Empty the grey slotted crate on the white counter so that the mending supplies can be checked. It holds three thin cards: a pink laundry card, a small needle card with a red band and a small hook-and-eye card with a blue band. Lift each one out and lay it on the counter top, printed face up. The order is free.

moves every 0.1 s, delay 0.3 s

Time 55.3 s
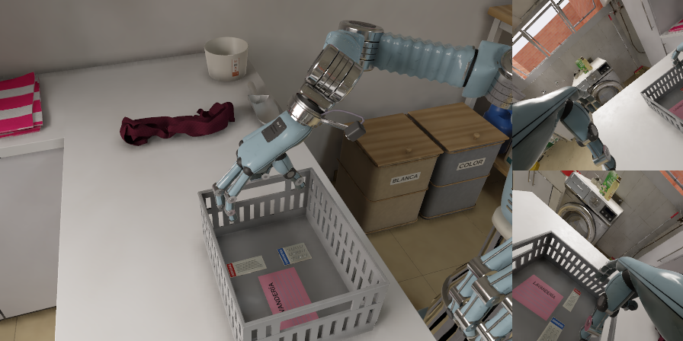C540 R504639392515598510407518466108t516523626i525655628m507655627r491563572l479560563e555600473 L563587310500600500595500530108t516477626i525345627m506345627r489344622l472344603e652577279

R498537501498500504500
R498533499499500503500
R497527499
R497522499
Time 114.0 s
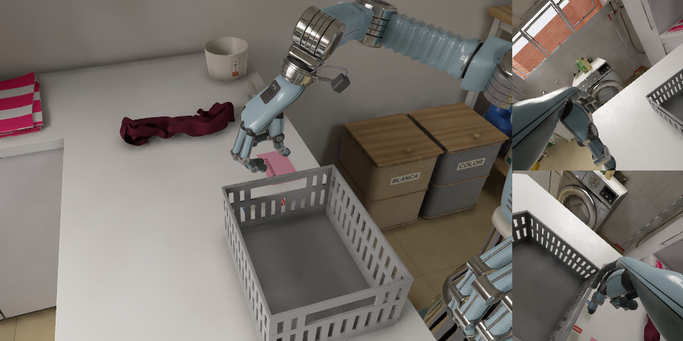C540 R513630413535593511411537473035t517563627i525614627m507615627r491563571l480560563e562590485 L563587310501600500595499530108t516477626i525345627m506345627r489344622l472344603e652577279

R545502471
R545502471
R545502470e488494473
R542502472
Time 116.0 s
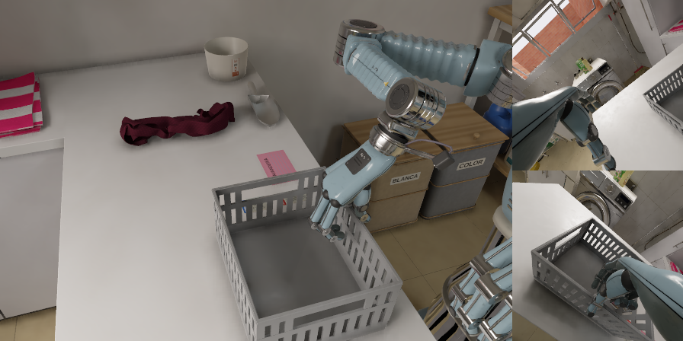C540 R539646386533594510411535471039t516559627i525614627m507615627r491563571l480560563e554597469 L564587310500600500595500530108t516477626i525345627m506345627r489344622l472344603e652577279

R463510491t501507499e497503492
R463510491500500503500
R463510491
R463510491500501502500
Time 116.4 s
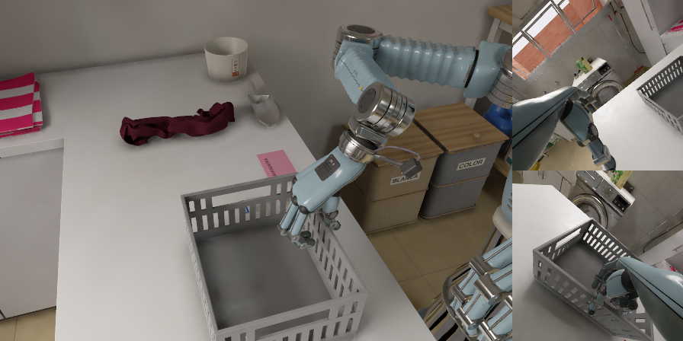C540 R526646382531595509410532471035t516563627i525614627m507615627r491563571l480560563e552598465 L564587310500600500595500530108t516477626i525345627m506345627r489344622l472344603e652577279

R463510491500501503500
R464510491499501503500
R467510492t500502500
R469510493500500502500
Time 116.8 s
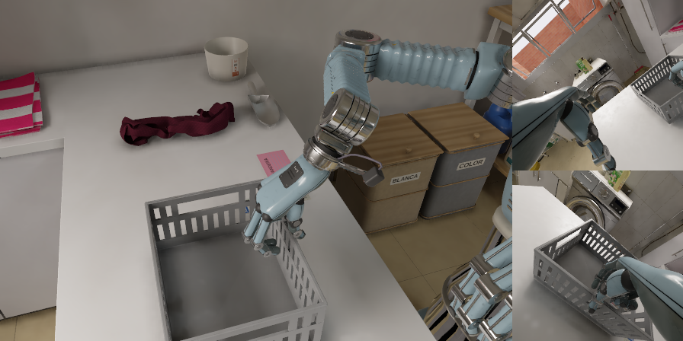C540 R510646377528596508409529471033t516565627i525614627m507615627r491563571l480560563e550599458 L564587310500600500595500530108t516477626i525345627m506345627r489344622l472344603e652577279

R474510494
R480510496t500502500
R488510499
hold
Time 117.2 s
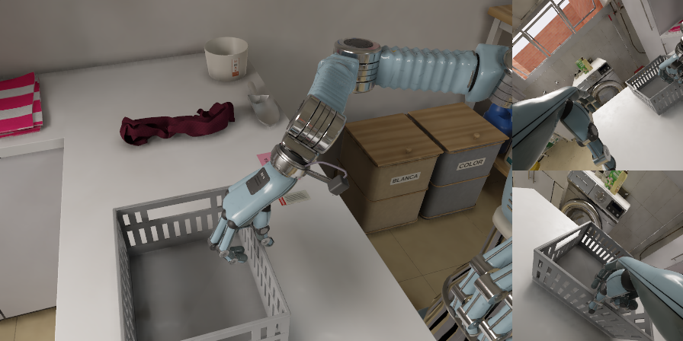C540 R497646373526596507408527470034t516564627i525614627m507615627r491563571l480560563e549600451 L564587310500600500595500530108t516477626i525345627m506345627r489344622l472344603e652577279

hold
Rt501504499
R499509502t501497500i500507500m500507500
R500499502t501485501i500519500m500518500
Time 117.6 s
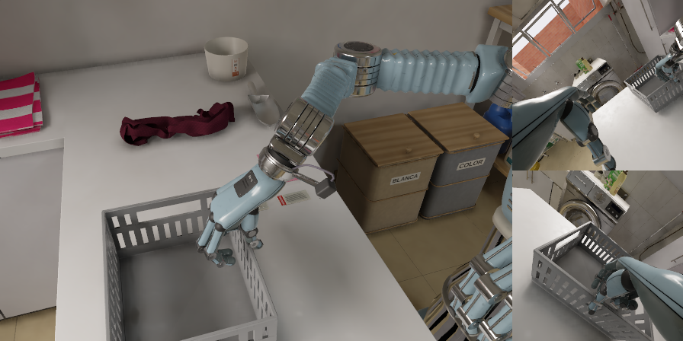C540 R494646372525596507408526470035t516563627i525614627m507615627r491563571l480560563e549600449 L564587310500600500595500530108t516477626i525345627m506345627r489344622l472344603e652577279

R501487502t501481501i500519500m500519500e501489503
R503472502t500479500m500512500
R507462503500500501500t499491500
R510460507t499498500
R513462512
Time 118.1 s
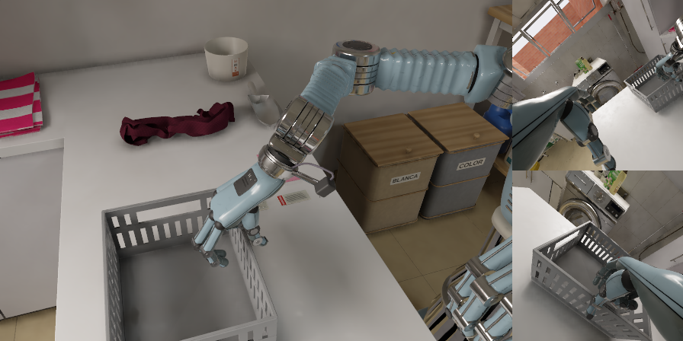C540 R494642373526596508408527471069t517548628i525633628m507633627r491563571l480560563e549596450 L563588309501600500595499530108t516477626i525345627m506345627r489344622l472344603e652577279

R519467521500500501500
R525473528499500502500
R527476533499500502500
R528478535500500501500e514486537
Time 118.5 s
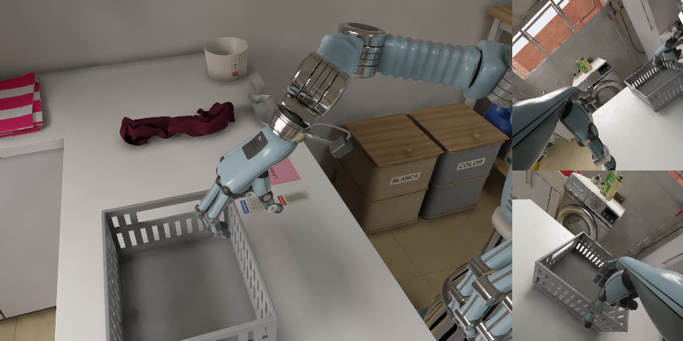C540 R500626377524597507408525471076t516542628i525635627m507635627r491563571l480560563e551589456 L563587309500600500595500530108t516477626i525345627m506345627r489344622l472344603e652577279

R529479535500500501500
R530478534499500502500
R530479535
R527480533500500501500
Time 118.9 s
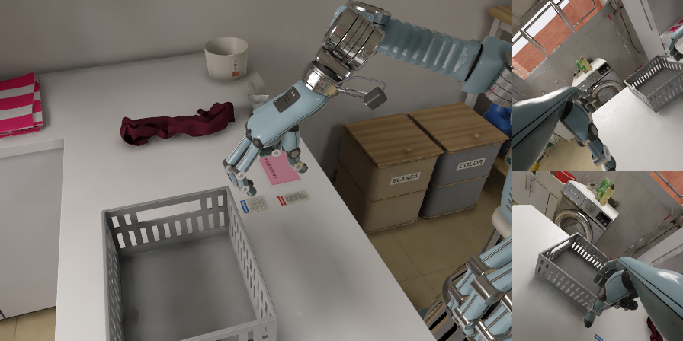C540 R511615391520598506407521471076t516543628i525635627m507635627r491563571l480560563e557584473 L563587310500600500595499530108t516477626i525345627m506345627r489344622l472344603e652577279

R517488520
R506497507
hold
hold
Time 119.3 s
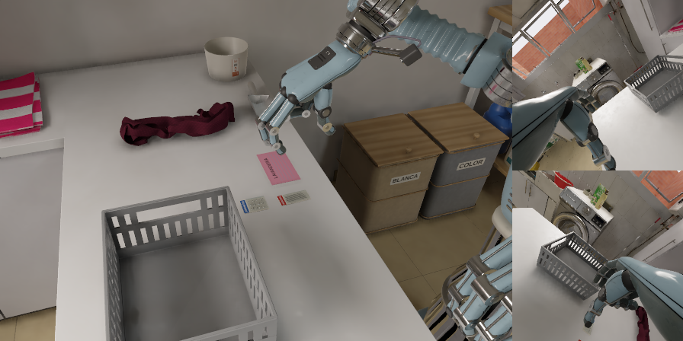C540 R523606406516599504406516471076t516543628i525635627m507635627r491563571l480560563e565580486 L563587310500600500595500530108t516477626i525345627m506345627r489344622l472344603e652577279

hold
hold
hold
hold
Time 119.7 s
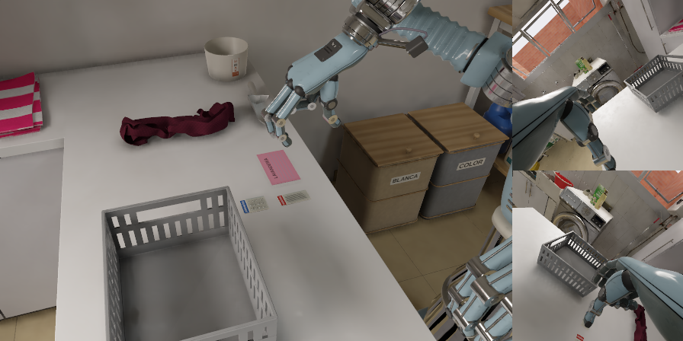C540 R524606406517598505406518471076t516543628i525635627m507635627r491563571l480560563e565580486 L563587309500600500595500530108t516477626i525345627m506345627r489344622l472344603e652577279

hold
hold
hold
hold
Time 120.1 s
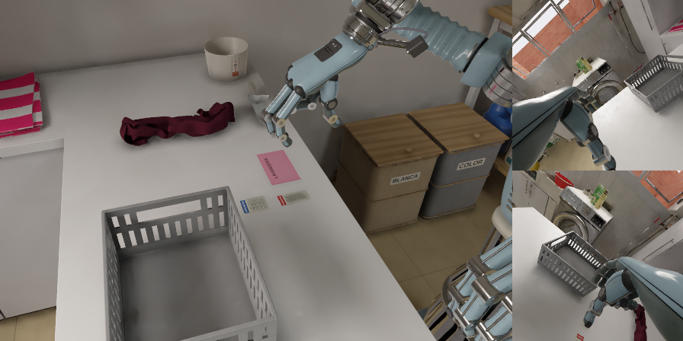C540 R524606406517598505406518471076t516543628i525635627m507635627r491563571l480560563e565580486 L563587310500600500595500530108t516477626i525345627m506345627r489344622l472344603e652577279

hold
hold
hold
hold
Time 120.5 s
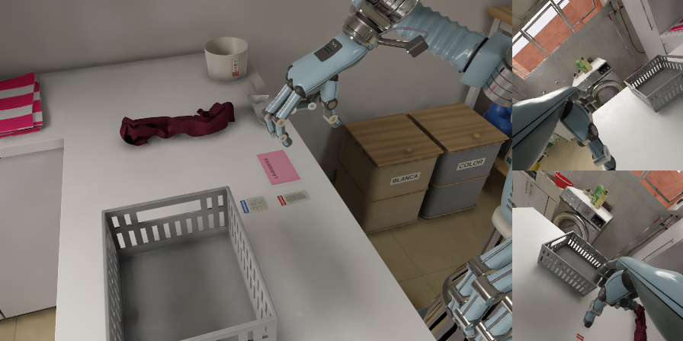C540 R524606406517598505406518471076t516543628i525635627m507635627r491563571l480560563e565580486 L563587310500600500595500530108t516477626i525345627m506345627r489344622l472344603e652577279

done
